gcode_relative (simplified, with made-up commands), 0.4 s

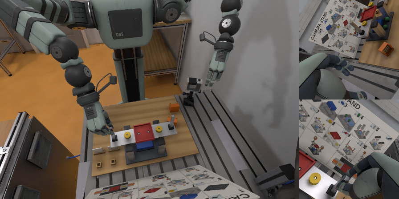R 569 -117 189, 1 28 -96, 100 -5 0, 3, tips 13 27 104, 13 47 106, 6 38 53, -9 36 47. L 436 294 225, 0 1 -100, -86 52 0, 44, tips 13 -11 104, 20 -68 105, 5 -68 105, -8 -34 55. Base. Camera 844 -40 635, -65 13 -75, 20 98 0

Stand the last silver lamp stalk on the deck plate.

T1 G91 G1 X0.0 Y0.0 Z0.0 A0.0 B0.0 C0.0 S6.3
T1 M100 (thumb) -0.2 -3.0 0.3
T1 M100 (index) 0.5 3.7 -0.5
T2 G91 G1 X0.0 Y0.0 Z0.0 A0.0 B0.0 C0.0 S44.6
